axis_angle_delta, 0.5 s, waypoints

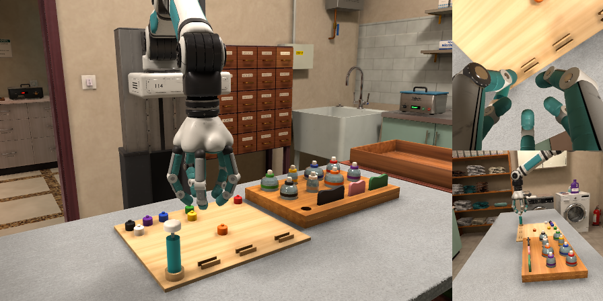R 761 -137 147, -1 0 -100, 99 12 -1, 46, tips 0 -35 147, 28 -9 147, 18 24 147, -17 24 147, -28 -9 147. Base. Camera 1358 -375 382, -88 42 -23, 43 90 -1

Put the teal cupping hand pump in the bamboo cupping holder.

position: 1.7 -7.0 -1.1; rotation: 0.86 0.50 -0.07 0.3; gripper: 2.4; thumb: 0.0 1.3 -0.5; index: -1.3 0.5 -0.6; middle: -0.9 -1.2 -0.6; ring: 0.8 -1.2 -0.6; little: 1.4 0.4 -0.6
base: -0.1 0.0 0.0
